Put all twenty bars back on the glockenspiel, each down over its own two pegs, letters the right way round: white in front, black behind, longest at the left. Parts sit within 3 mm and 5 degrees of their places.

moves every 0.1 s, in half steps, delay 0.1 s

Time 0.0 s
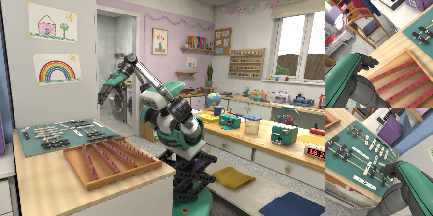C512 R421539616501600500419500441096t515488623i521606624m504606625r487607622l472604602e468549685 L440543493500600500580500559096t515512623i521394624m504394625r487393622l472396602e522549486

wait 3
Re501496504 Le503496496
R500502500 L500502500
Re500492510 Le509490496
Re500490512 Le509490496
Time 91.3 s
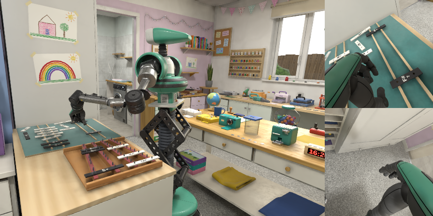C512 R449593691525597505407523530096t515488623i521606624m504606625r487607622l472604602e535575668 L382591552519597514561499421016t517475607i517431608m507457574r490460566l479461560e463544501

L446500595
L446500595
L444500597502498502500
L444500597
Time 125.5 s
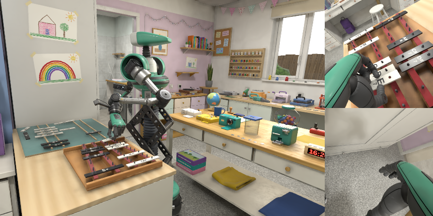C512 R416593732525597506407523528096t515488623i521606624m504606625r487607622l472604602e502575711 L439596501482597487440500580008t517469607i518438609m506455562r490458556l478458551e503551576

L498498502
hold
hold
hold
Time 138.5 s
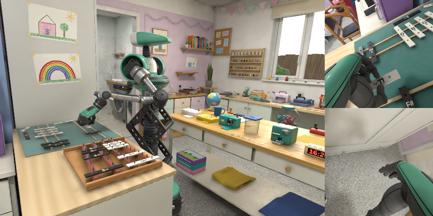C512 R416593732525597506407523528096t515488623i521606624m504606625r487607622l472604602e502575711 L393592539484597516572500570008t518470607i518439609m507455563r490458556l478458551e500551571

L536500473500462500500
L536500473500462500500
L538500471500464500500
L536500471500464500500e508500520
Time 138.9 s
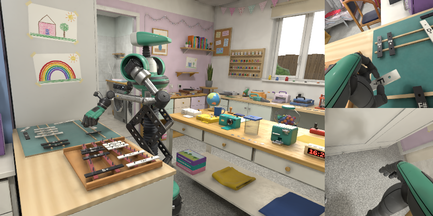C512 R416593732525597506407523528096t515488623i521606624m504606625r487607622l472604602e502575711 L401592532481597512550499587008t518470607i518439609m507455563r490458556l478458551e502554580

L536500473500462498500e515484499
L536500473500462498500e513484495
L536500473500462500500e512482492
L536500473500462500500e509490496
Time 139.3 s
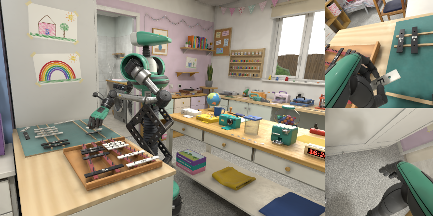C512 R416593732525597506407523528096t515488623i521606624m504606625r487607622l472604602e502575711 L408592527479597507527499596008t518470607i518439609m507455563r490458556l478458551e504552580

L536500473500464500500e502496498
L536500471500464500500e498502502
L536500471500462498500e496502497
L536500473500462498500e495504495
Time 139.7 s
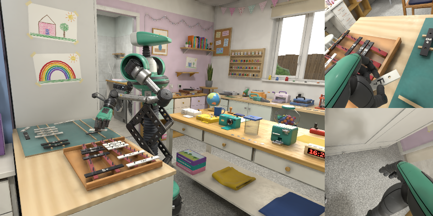C512 R416593732525597506407523528096t515488623i521606624m504606625r487607622l472604602e502575711 L417592520477597500496499600008t518470607i518439609m507455563r490458556l478458551e505551580

L536500473500464500500e490508498
L536502473500464500500e487516504
L536502471500462500500e483518503
L534504472500462500500e482518500
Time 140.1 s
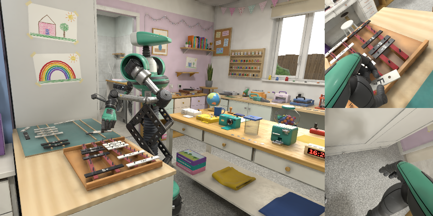C512 R416593732525597506407523528096t515488623i521606624m504606625r487607622l472604602e502575711 L425592514478597494469499595008t518470607i518439609m507455563r490458556l478458551e502553580

L534506472500462498500
L534510472498464498500
L527514479498472500500
L517518487500482500500
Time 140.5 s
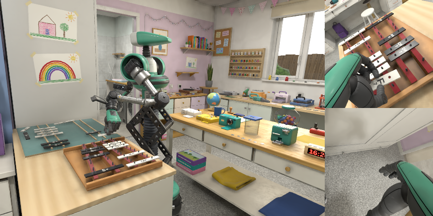C512 R416593732525597506407523528096t515488623i521606624m504606625r487607622l472604602e502575711 L432594507481597488444500583008t518470607i518439609m507455563r490458556l478458551e499557580

L507512493
hold
hold
hold
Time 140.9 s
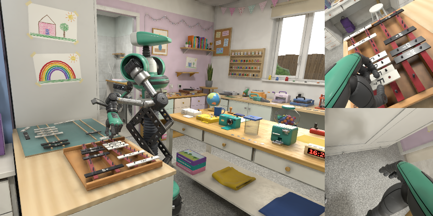C512 R416593732525597506407523528096t515488623i521606624m504606625r487607622l472604602e502575711 L434596506482597487440500580008t518470607i518439609m507455563r490458556l478458551e498558580

L504504499
L509508498
L507510497
L502510498
L500510500
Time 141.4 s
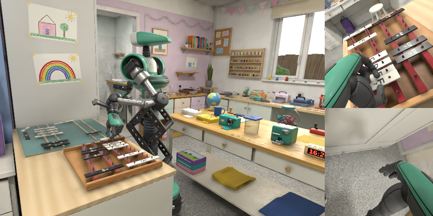C512 R416593732525597506407523528096t515488623i521606624m504606625r487607622l472604602e502575711 L435598506482597487440500580008t518470607i518439609m507455563r490458556l478458551e498558581

L500510500
L500510500
L500510500
L500510500
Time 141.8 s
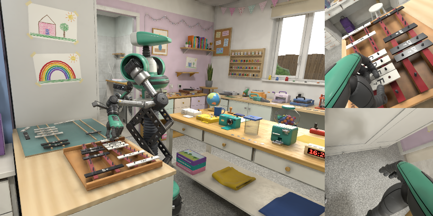C512 R416593732525597506407523528096t515488623i521606624m504606625r487607622l472604602e502575711 L435600506482597487440499580008t517470607i518439609m507455563r490458556l478458551e498558582

L500508500t500492496i502509495r500499499
Lt500497499i501503499r500499500
Lt500501500i500499500r500501500
Lt500502500r500501500
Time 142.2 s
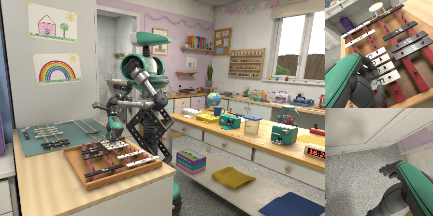C512 R416593732525597506407523528096t515488623i521606624m504606625r487607622l472604602e502575711 L435601506482597487440500580008t517470607i518439609m507455563r490457556l478458551e498558582

Lt500503500i499497500
Lt500505500i499494499m500501504r500500503l500501501
Lt500502499m500500506r500501504l501502505
Lm500500506r500501507l500501504
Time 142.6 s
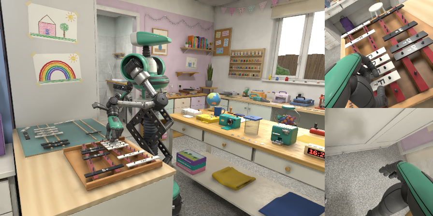C512 R416593732525597506407523528096t515488623i521606624m504606625r487607622l472604602e502575711 L435601506482597487440500580014t517474607i517434608m507455565r491458558l478459552e498558582

Lm500500506l500501503
Lm500501505r500501504l500500502
Lr499500502
Lm500501502r499500502l500500502
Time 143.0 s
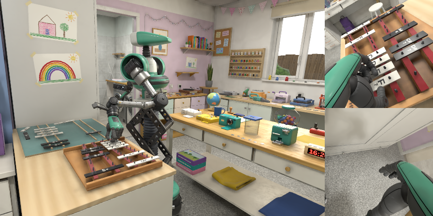C512 R416593732525597506407523528096t515488623i521606624m504606625r487607622l472604602e502575711 L435601506482597487440500580015t517474606i517432608m507456573r491460564l478460556e498558582

hold
L500498500t500501500i500499500r500500501l500500502
L500488500e504494493
L497476504e502494488
L479462512l501501501e491502484
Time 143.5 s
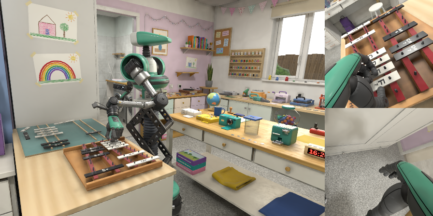C512 R416593732525597506407523528096t515488623i521606624m504606625r487607622l472604602e502575711 L435600506482597487440500580016t517475606i517431608m507457574r490460566l478460559e498558581

L455454522e475510474
L429464531500498500500e454520464
L413482540e438526461
L406492542e430528463
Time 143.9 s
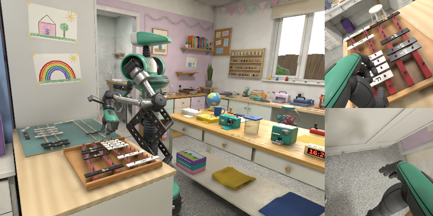C512 R416593732525597506407522528096t515488623i521606624m504606625r487607622l472604602e502575711 L423592511482597486439500579016t517475606i517431608m507457574r490460566l479461560e490561575

L404496542e423526468
L405500544e418524471
L405500544502498498500e413520474
L406500542e406524491
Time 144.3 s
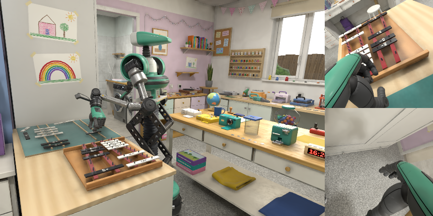C512 R416593732525597506407523528096t515488623i521606624m504606625r487607622l472604602e502575711 L403592520482598486439500579016t517475606i517431608m507457574r490460566l479461560e472567568

L406500540e392540540
L406500542e383544573
L403500544e386528571
L405500544500498500500e398510553
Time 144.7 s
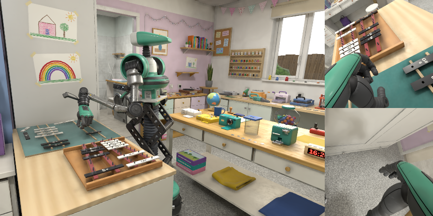C512 R416593732525597506407523528096t515488623i521606624m504606625r487607622l472604602e502575711 L382591530483598487439500579016t517475606i517431608m507457574r490460566l479461560e448574579

L406500542e406498540
L406500542e412488531
L406500542e413482538
L406500542500498500500e414476544
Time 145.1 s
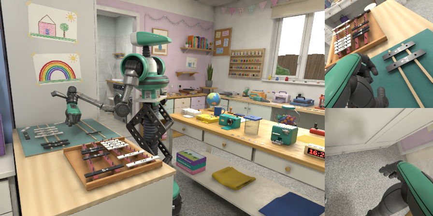C512 R416593732525597506407522528096t515488623i521606624m504606625r487607622l472604602e502575711 L361592539484598487438500579016t517475606i517431608m507457574r490460566l479461560e428572587

L403502544
L403506544
L409512539
L424530532502500502500
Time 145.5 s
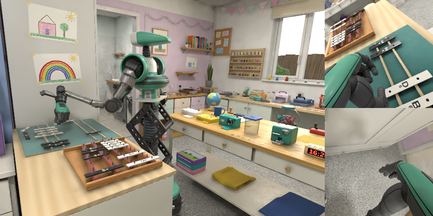C512 R416593732525597506407523528096t515488623i521606624m504606625r487607622l472604602e502575711 L340593549485598486438501578016t517475606i517431608m507457574r490460566l479461560e411564594

L444544525
L468544516
L487532505
L498518500
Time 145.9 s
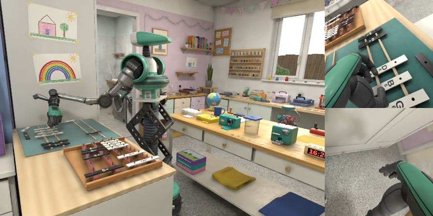C512 R416593732525597506407523528096t515488623i521606624m504606625r487607622l472604602e502575711 L330601553484598487438501578016t517475606i517431608m507457574r490460566l479461560e405559596

hold
L502500500
hold
L500500500
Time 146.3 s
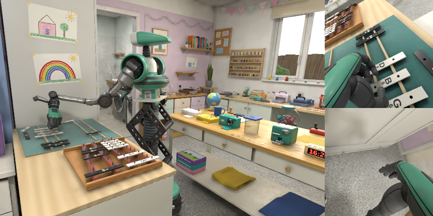C512 R416593732525597506407523528096t515488623i521606624m504606625r487607622l472604602e502575711 L330602553484598487438500578016t517475606i517431608m507457574r490460566l479461560e405560596

L497504495
L493508493
L488516489500502500500
L488522487
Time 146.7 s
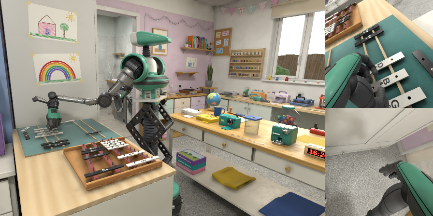C512 R416593732525597506407523528096t515488623i521606624m504606625r487607622l472604602e502575711 L328604552484598487438500579016t517475606i517431608m507457574r490460566l479461560e404558595

L493522493
L496516497
hold
hold
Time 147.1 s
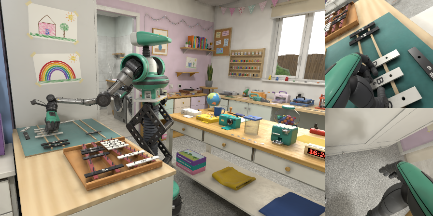C512 R416593732525597506407523528096t515488623i521606624m504606625r487607622l472604602e502575711 L327608551484598487439500579016t517475606i517431608m507457574r490460566l479461560e403557595

hold
L502500500t500495500i500505500
hold
Li501505500
Lt500498500i501505500
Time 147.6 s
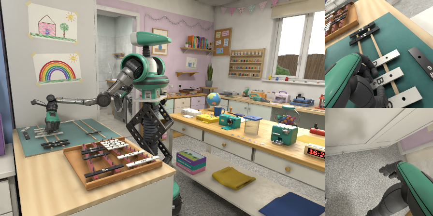C512 R416593732525597506407523528096t515488623i521606624m504606625r487607622l472604602e502575711 L327608551483598487439500579010t518471606i518435608m507457574r490460566l479461560e403558595

Li501505500
Li500502500
Lt500499498i500503498m500500499r500500499
Lt501495497i501505497m500500497r500500497l500500498
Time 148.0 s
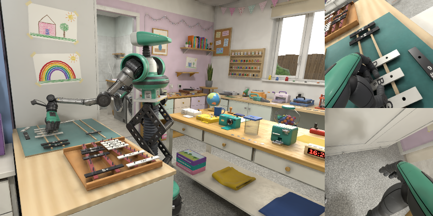C512 R416593732525597506407523528096t515488623i521606624m504606625r487607622l472604602e502575711 L327608551483598487439500579008t517470607i518439608m507457574r490460566l479461560e403558595

Lt501492496i502508495l501500497
Lm500500497r500500497
Lt500490496i501511495m500500497r500500497l501499497
Lm500500497r500500497
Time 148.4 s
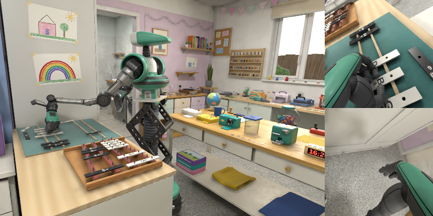C512 R416593732525597506407523528096t515488623i521606624m504606625r487607622l472604602e502575711 L327608551483598487439500579007t518470607i519438608m507457570r490460563l479461557e403558595

Lm500500497r500500497l500500498
Lm500500497r500499497l500500498
hold
Lt500490495m500500497r500499498l500499498
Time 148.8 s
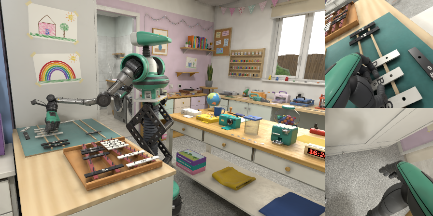C512 R416593732525597506407523528096t515488623i521606624m504606625r487607622l472604602e502575711 L327608551483598487439500579007t518470607i518438608m507457566r490459559l479460554e403558595

hold
L500502500
Lm500499498r500499498l500499499
hold
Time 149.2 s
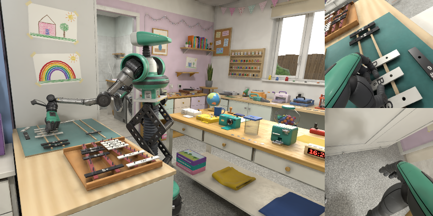C512 R416593732525597506407523528096t515488623i521606624m504606625r487607622l472604602e502575711 L327608551483598487439500579007t518470607i518438608m507456563r490458557l478459552e403558595

hold
L500490500
L502474498
L511448494
L527430487
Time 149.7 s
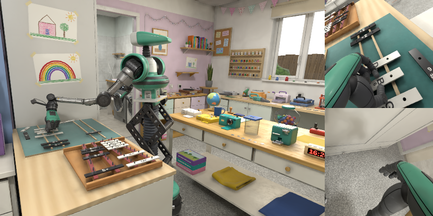C512 R416593732525597506407523528096t515488623i521606624m504606625r487607622l472604602e502575711 L328604551483598487439500579008t518470607i518438608m507455563r490458556l478459551e404558594

L554436474500502500500
L577454460
L591476451
L594490449
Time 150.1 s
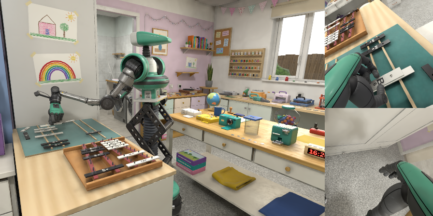C512 R416593732525597506407523528096t515488623i521606624m504606625r487607622l472604602e502575711 L340592544483598488439499579008t518470607i518438608m507455562r490458556l478459551e415566591

L596498450498500498500
L596500450
L596500450498500500500
L596498450
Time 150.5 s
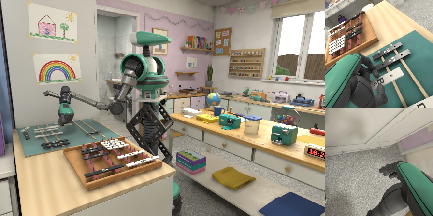C512 R416593732525597506407523528096t515488623i521606624m504606625r487607622l472604602e502575711 L361591533483598487439500579008t518470607i518439608m507455562r490458556l478459551e431573588

L598498450
L596500450
L594500449498500500500
L595500452e571504492
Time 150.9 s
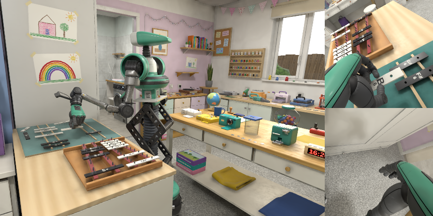C512 R416593732525597506407523528096t515488623i521606624m504606625r487607622l472604602e502575711 L382591522483598487439500579008t518470607i518439608m507455562r490458556l478459551e446575587

L595498452e571502492
L596498450
L594498449498502500500
L594498449
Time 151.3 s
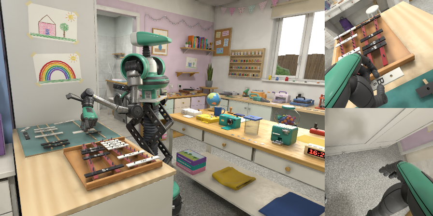C512 R416593732525597506407523528096t515488623i521606624m504606625r487607622l472604602e502575711 L403591511483598487439500580008t518470607i518439608m507455562r490458556l478459551e460575586

L596498450e557490501
L595498452e555488499
L594498449e551486500
L594500449e547486499
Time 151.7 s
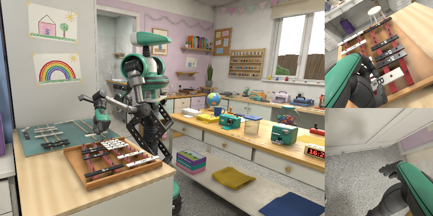C512 R416593732525597506407523528096t515488623i521606624m504606625r487607622l472604602e502575711 L423591501483598487440500580008t518470607i518439608m507455562r490458556l478459551e472573586

L594500449e545486499
L593502451498500500500
L587506454
L575512460
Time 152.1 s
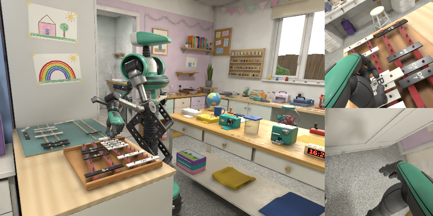C512 R416593732525597506407523528096t515488623i521606624m504606625r487607622l472604602e502575711 L444592490483598486440500580008t518470607i518439608m507455562r490458556l478459551e480570586

L550516473
L525518487
L509512496
L502504500
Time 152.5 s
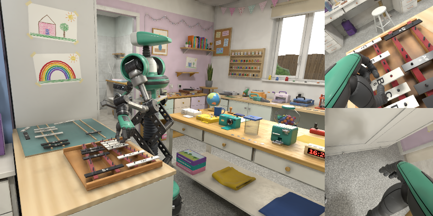C512 R416593732525597506407523528096t515488623i521606624m504606625r487607622l472604602e502575711 L453595485482598486440500580008t518470607i518439608m507455562r490458556l478459551e482569586

L500500502500500500500
hold
L500502500
L502508498500504500500
L503514496500506500500
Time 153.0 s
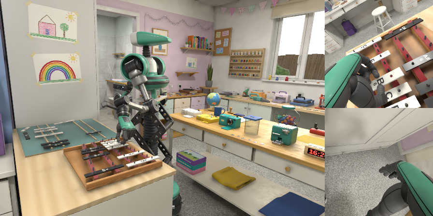C512 R416593732525597506407523528096t515488623i521606624m504606625r487607622l472604602e502575711 L453596485482597486440500580008t518470607i518439608m507455562r490458556l478459551e483569586

L503512496500504500500
L500510498
L500510500
L500510500
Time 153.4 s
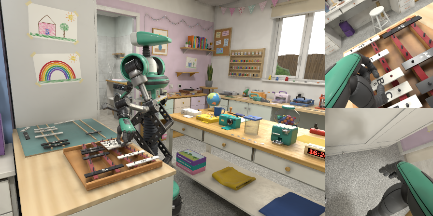C512 R416593732525597506407523528096t515488623i521606624m504606625r487607622l472604602e502575711 L454599484482598487442500582008t518470607i518439608m507455562r490458556l478459551e483569587

L500510500
L500510500
L500508500
L500506500t500493496i502508496r500499500
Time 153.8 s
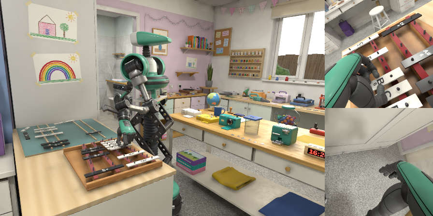C512 R416593732525597506407523528096t515488623i521606624m504606625r487607622l472604602e502575711 L454601484482598487442500582008t518470607i518439608m507455562r490458556l478459551e483569588

L500504500t500497499i501503499
Lt500501500i500499500r500501500
Lt500502500r500501500
Lt500503500i499497500
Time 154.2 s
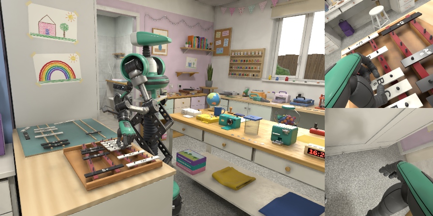C512 R416593732525597506407523528096t515488623i521606624m504606625r487607622l472604602e502575711 L454602484482597487442500582008t518470607i518438608m507455562r490458556l478459551e482569588

Lt500505500i499494499m500501504r500501502l500501502
Lt499502499m500501506r500501506l500501503
Lm500500507l501503504
Lm500500506l501501505
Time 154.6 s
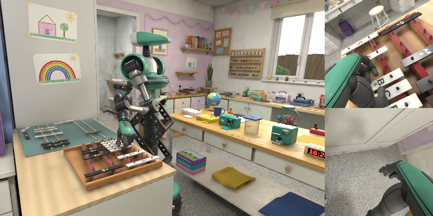C512 R416593732525597506407523528096t515488623i521606624m504606625r487607622l472604602e502575711 L454602484482598487442500582015t517474607i517432608m507457567r491460560l478460554e482569588

Lm500500505r500500502
Lr500500502l500500503
Lm500500502
Lr500500502l500500502
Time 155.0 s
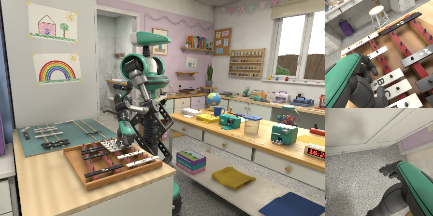C512 R416593732525597506407523528096t515488623i521606624m504606625r487607622l472604602e502575711 L454602484482598487442500582014t517474606i517432607m507457574r490459564l479461559e482569588

L500498500t500502500i500499500r500500502
L500488500
L496474501t500501500e508494491
L476458509
L449450520
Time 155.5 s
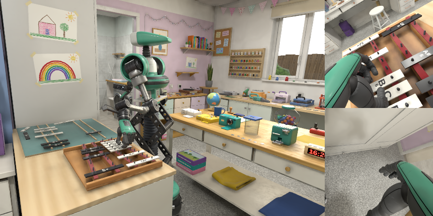C512 R416593732525597506407523528096t515488623i521606624m504606625r487607622l472604602e502575711 L453598485482598487442500582016t517475606i517431608m507457574r490459566l479461560e483569586

L423462529
L405482534
L399492537502498500500e456514487
L399498537e454512485
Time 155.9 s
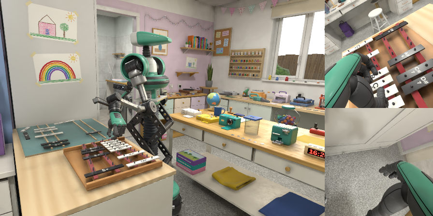C512 R416593732525597506407523528096t515488623i521606624m504606625r487607622l472604602e502575711 L435591491482597487442501581016t517475606i517431608m507457574r490459566l479461560e475571584

L399500537
L400500539500498500500
L400500541
L400500543e441506488
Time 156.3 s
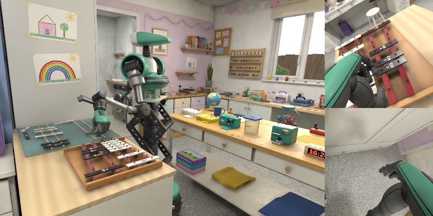C512 R416593732525597506407523528096t515488623i521606624m504606625r487607622l472604602e502575711 L414591499482597486441501581016t517475606i517431608m507457574r490459566l479461560e463574582

L401500545502500498500e441502488
L405500548502498500500e438502494
L406498551502498500500e437500500
L408500553e436498504
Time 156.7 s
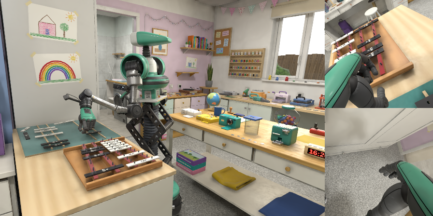C512 R416593732525597506407523528096t515488623i521606624m504606625r487607622l472604602e502575711 L392591509483598487440501580016t517475606i517431608m507457574r490459566l479461560e450574580

L407500557e435496507
L409500559502498500500e434494511
L412500562e430492525
L412500562e429488531
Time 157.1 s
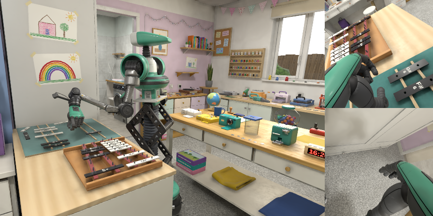C512 R416593732525597506407523528096t515488623i521606624m504606625r487607622l472604602e502575711 L372591522484598487439500579016t517475606i517431608m507457574r490459566l479461560e435573583

L412500564
L414500564500498500500
L415504567502498500500
L418512565
